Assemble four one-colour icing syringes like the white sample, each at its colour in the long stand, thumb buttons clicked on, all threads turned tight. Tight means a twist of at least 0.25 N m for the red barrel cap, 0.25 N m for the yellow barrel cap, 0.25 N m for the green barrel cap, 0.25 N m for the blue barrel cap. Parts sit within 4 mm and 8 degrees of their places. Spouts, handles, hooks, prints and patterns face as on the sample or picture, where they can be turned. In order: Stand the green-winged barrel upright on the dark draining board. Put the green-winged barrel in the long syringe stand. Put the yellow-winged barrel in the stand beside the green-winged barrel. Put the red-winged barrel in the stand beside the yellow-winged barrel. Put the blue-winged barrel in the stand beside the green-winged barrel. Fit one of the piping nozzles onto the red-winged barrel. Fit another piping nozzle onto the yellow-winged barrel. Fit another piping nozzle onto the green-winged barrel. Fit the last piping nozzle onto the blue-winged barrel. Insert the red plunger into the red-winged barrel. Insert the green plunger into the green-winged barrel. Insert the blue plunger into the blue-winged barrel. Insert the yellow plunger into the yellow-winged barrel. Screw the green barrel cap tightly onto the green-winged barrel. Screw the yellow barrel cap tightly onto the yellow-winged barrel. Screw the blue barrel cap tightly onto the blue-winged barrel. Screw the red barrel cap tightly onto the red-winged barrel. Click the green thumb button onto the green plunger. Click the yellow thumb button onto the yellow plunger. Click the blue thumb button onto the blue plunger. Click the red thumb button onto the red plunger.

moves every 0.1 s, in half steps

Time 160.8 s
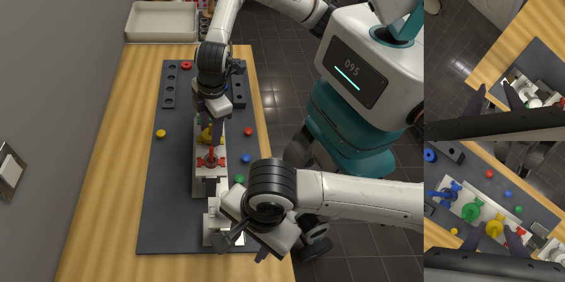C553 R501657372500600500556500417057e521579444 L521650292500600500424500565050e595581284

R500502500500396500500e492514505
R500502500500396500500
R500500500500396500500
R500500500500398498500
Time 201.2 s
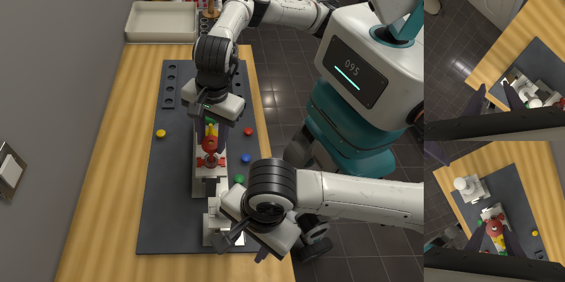C553 R501641353500600500414500551046e525586423 L521650292500600500424500565050e595581284

R502512502
R500516500
R500518500
R500524500
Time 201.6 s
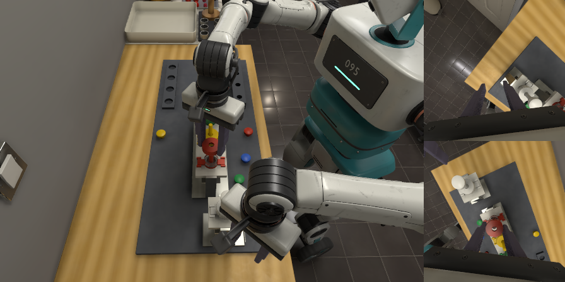C553 R502645353500600500414500551046e524588424 L521650292500600500424500565050e595581284

R500528500
R500536500
R500542500
R502536500
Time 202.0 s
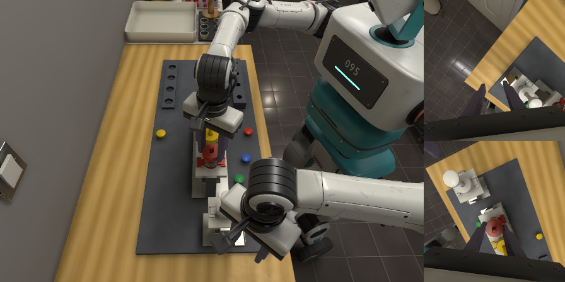C553 R502652353500600500414500551046e522592425 L521650292500600500424500565050e595581284

R500522500
R500516500
R500514500
R500508500
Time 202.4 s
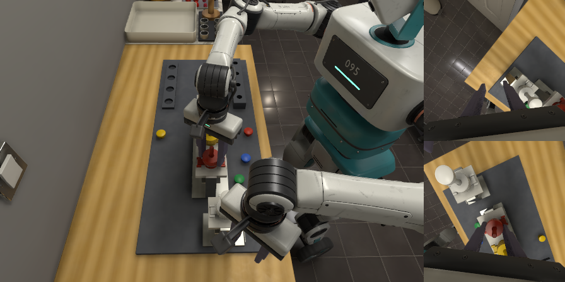C553 R502656353500600500414500551046e521593425 L521650292500600500424500565050e595581284

hold
hold
R500506500500516500500
R500506500500538500500
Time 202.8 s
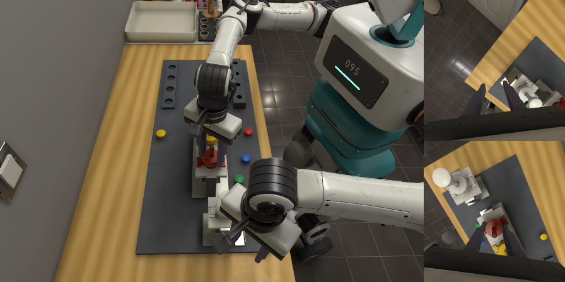C553 R502656353500600499419500558046e521593426 L521650292500600500424500565050e595581284

R500506500500568500500e502490498
R500504500500596500500
R500504500500608500500
R500504500500610500500
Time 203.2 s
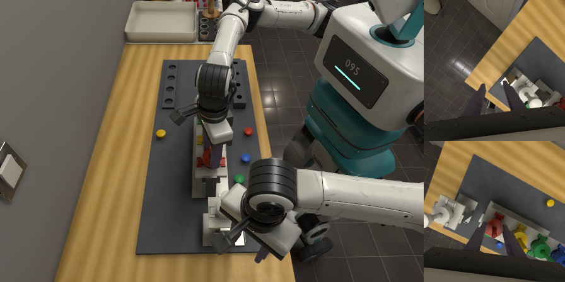C553 R502656353500600499475500597046e522591426 L521650292500600500424500565050e595581284

R500504500500610500500
R500504500500612498500
R498504500500612498500
R500504500500610500500e506486497
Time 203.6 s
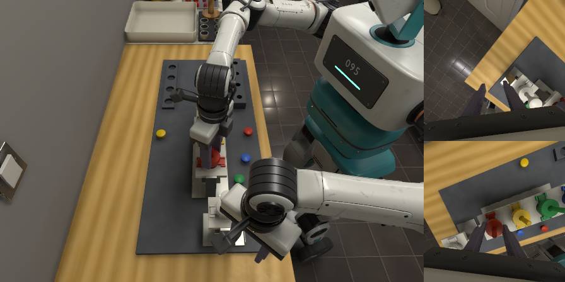C553 R502656353500600500555501584046e522590425 L521650292500600500424500565050e595581284

R500504500500610500500
R500504500500612498500
R500504500500612498500
R500504500500612500500
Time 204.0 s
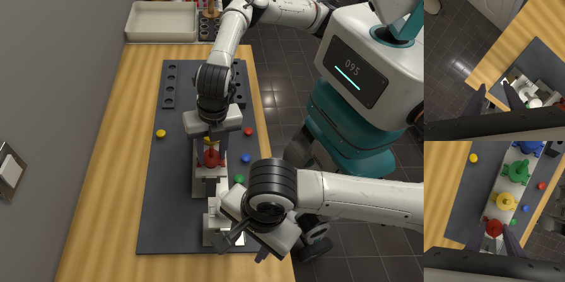C553 R502657353500600500599500516046e524587425 L521650292500600500424500565050e595581284

R500504500500610500500e508484497
R500502500500610500500
R500502500500612500500
R500502500500612500500
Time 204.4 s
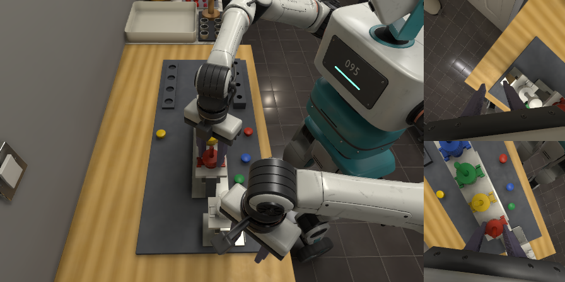C553 R502657353500600500578500437046e525584424 L521650292500600500424500565050e595581284

R500502500500610500500
R500502500500608500500
R500502500500610500500e512480495
R500502500500610500500
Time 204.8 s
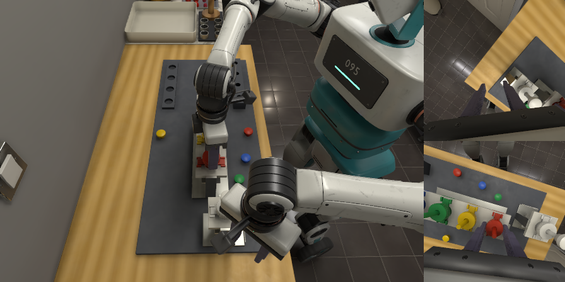C553 R502657353500600500506500400046e527581423 L521650292500600500424500565050e595581284

R500502500500610500500
R500502500500610500500
R500502500500610500500
R500502500500610500500
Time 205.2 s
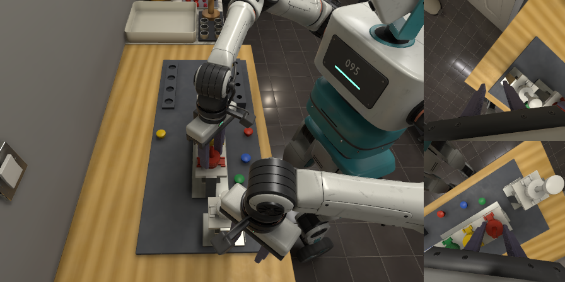C553 R502657353500600499430500428046e529578422 L521650292500600500424500565050e595581284

R500500500500608500500
R498500500502608500500e510494495
R498500500502610500500
R500500500500604500500
